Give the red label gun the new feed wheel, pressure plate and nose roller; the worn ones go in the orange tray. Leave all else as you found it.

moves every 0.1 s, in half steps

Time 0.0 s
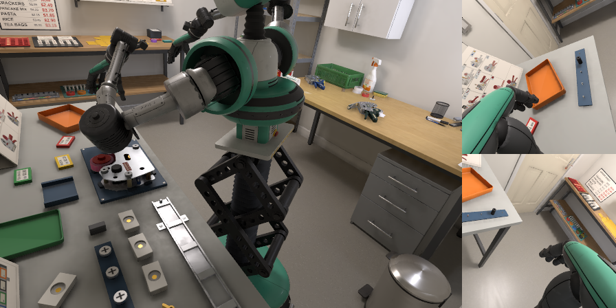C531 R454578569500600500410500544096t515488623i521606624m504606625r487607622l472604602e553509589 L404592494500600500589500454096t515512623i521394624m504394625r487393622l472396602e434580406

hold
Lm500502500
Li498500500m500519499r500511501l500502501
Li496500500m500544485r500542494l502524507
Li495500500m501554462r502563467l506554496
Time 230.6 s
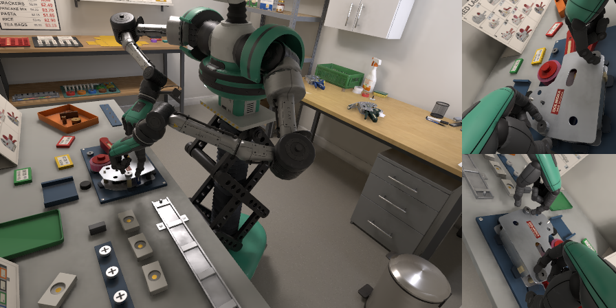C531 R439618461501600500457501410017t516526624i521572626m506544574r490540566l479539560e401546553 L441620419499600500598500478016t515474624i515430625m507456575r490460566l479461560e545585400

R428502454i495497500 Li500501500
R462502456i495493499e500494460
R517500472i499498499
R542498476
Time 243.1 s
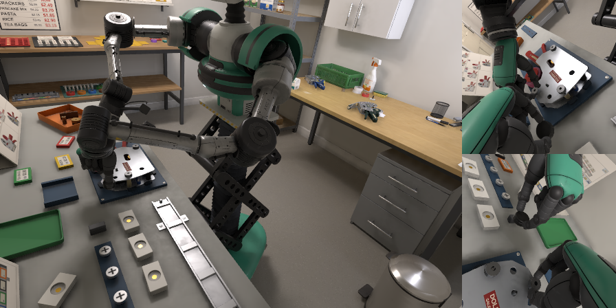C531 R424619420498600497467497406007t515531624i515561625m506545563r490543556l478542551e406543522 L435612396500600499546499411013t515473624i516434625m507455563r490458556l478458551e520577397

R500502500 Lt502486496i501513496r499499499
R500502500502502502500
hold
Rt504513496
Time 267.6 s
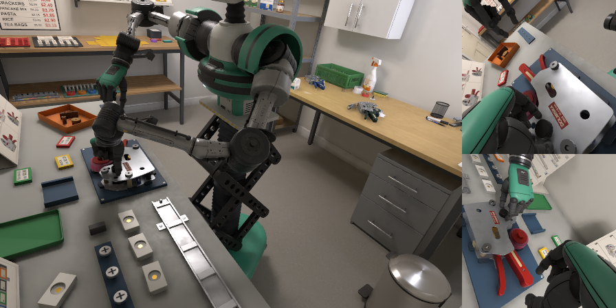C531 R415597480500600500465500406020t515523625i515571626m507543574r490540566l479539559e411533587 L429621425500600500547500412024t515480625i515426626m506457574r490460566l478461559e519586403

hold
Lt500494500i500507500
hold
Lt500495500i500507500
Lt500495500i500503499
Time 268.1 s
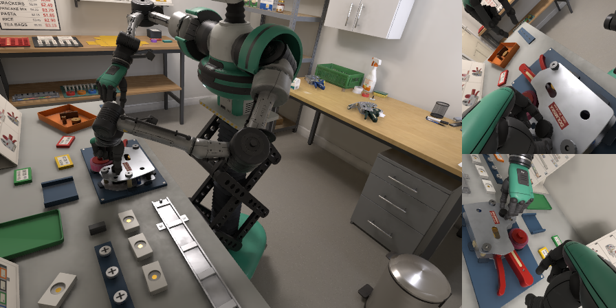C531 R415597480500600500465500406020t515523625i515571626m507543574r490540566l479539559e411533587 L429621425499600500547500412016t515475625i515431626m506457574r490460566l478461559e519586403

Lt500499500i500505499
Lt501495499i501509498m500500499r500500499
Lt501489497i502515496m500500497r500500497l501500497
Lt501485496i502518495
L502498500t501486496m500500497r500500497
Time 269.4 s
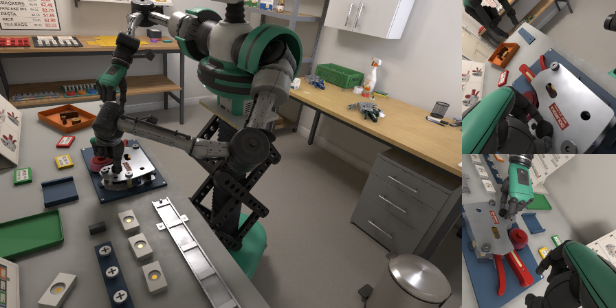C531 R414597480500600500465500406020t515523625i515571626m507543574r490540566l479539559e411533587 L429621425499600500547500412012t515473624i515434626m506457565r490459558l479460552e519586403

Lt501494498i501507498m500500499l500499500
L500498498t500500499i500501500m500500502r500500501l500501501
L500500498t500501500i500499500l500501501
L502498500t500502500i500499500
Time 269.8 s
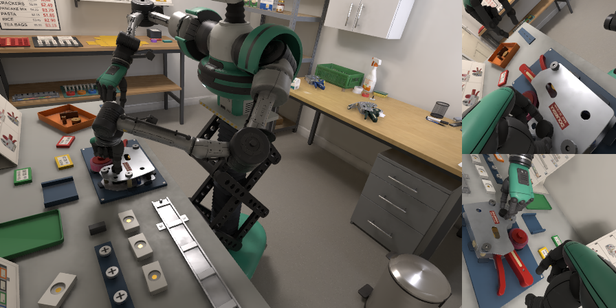C531 R415597480500600500465500406020t515523625i515571626m507543574r490540566l479539559e411533587 L429621425499600500547500412015t515474624i515432626m506456565r490459558l478460552e519585403

L502496500t500502500i500499499
L500492500t500503500i500498499
L500486500t500506500i500493499m500500502r500500502l501501502
L500480500i500494500m500500506r500502503l501501504
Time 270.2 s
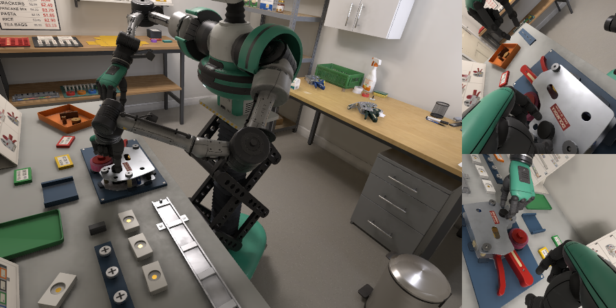C531 R415597480500600500465500406020t515523625i515571626m507543574r490540566l479539559e411533587 L429619425499600500547500412022t515479624i515427625m506456567r490459559l479461554e519585402

L500468500500498500500i500497500m500500506r500501506l500500503
L500456500500492500500m500500505l500500502e502482488
L516450490500478500500m500500503l500501502
L541454470500462500500r500500502l501501502
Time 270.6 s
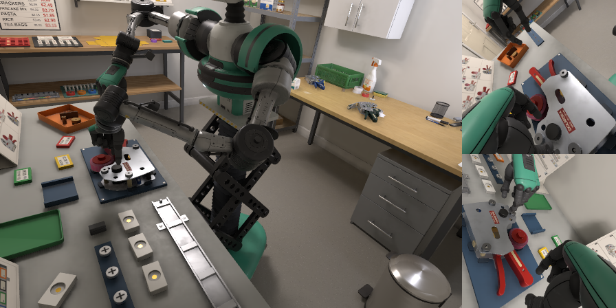C531 R414597480500600500465500406020t515523625i515571626m507543574r490540566l479539559e411533587 L431610423500600499556500417025t515481624i515425625m506456573r490460564l479461557e520582400

L566462454500450500500
L578468443502446500500l500500501
L580472442502446500500l500500501
L580472440500446500500
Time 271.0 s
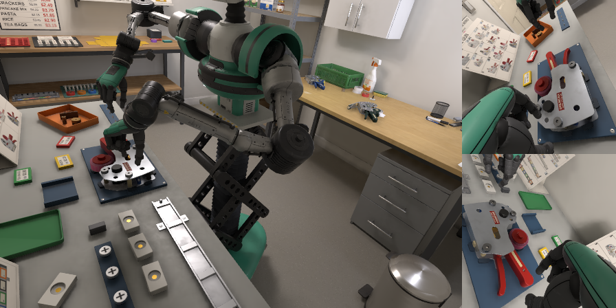C531 R415597480500600500465500406020t515523625i515571626m507543574r490540566l479539559e411533587 L444604413499600500580500440025t515481624i515425625m506456574r491460566l479462558e542578395

L578472441500446500500l500499501
L578474443500448498500
L569476450502454498500
L555480460500464500500
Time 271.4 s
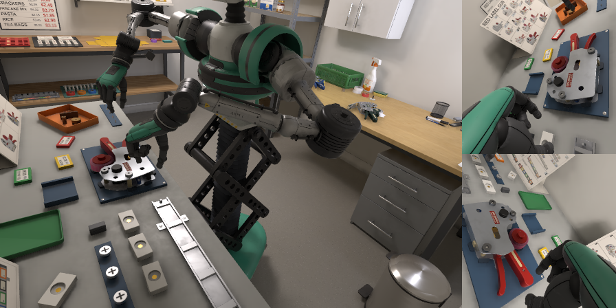C531 R415597480500600500465500406020t515523625i515571626m507543574r490540566l479539559e411533587 L461598400500600500597500475025t515481624i515425625m506456574r490460566l479461559e564564395

L535486473500478500500
hold
hold
hold
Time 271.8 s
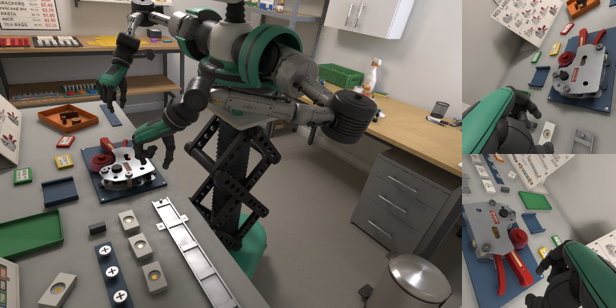C531 R415597480500600500465500406020t515523625i515571626m507543574r490540566l479539559e411533587 L464597398500600500598500481025t515481624i515425625m506456574r490460566l479461559e571555395

hold
hold
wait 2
L500500500500498500500
hold
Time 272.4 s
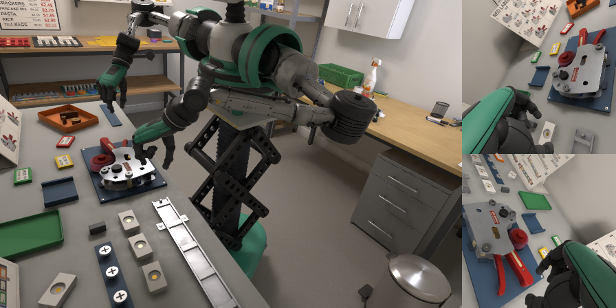C531 R415597480500600500465500406020t515523625i515571626m507543574r490540566l479539559e411533587 L464597398500600500598500482025t515481624i515425625m506456574r490460566l479461559e571555395

hold
hold
hold
hold
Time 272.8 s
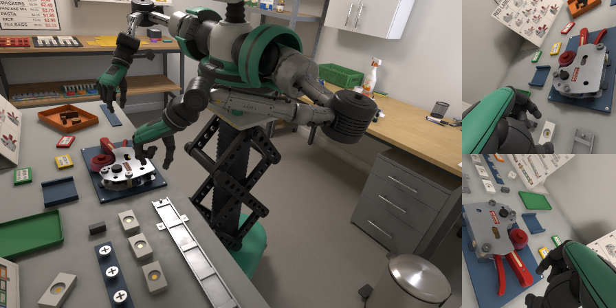C531 R415597480500600500465500406020t515523625i515571626m507543574r490540566l479539559e411533587 L464597398500600500598500482025t515481624i515425625m506456574r490460566l479461559e571554395

hold
hold
hold
hold
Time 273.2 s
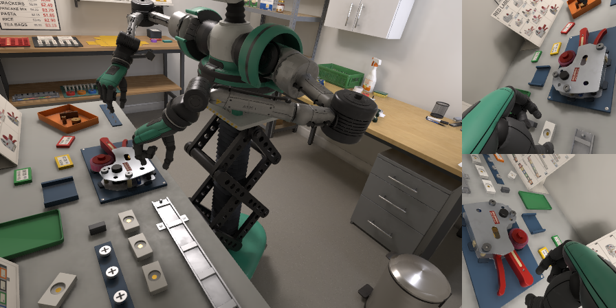C531 R415597480500600500465500406020t515523625i515571626m507543574r490540566l479539559e411533587 L464597398500600500598500482025t515481624i515425625m506456574r490460566l479461559e571554395

done
